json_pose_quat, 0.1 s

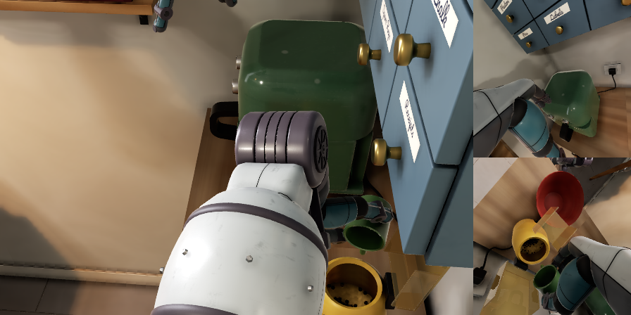R 660 -501 294, 80 -36 -47, -21 57 -80, 49, tips 21 24 153, 29 95 154, 5 91 154. L 688 -82 450, 0 0 -100, -100 0 0, 119, tips 21 13 152, 30 -130 154, 6 -130 154. Camera 217 -758 879, 46 56 -69, 77 -64 -1
{"right": {"position": [0.660, -0.501, 0.294], "rotation": [0.366, -0.296, 0.805, -0.360], "gripper": 0.049, "thumb": [0.021, 0.024, 0.153], "index": [0.029, 0.095, 0.154], "middle": [0.005, 0.091, 0.154]}, "left": {"position": [0.688, -0.082, 0.450], "rotation": [0.000, 0.707, -0.707, -0.001], "gripper": 0.119, "thumb": [0.021, 0.013, 0.152], "index": [0.030, -0.130, 0.154], "middle": [0.006, -0.130, 0.154]}}

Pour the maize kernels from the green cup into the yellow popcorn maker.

{"right": {"position": [0.665, -0.496, 0.298], "rotation": [0.309, -0.345, 0.787, -0.406], "gripper": 0.034, "thumb": [0.025, 0.064, 0.141], "index": [0.029, 0.069, 0.148], "middle": [0.006, 0.076, 0.150]}, "left": {"position": [0.689, -0.082, 0.451], "rotation": [0.000, 0.707, -0.707, 0.000]}}
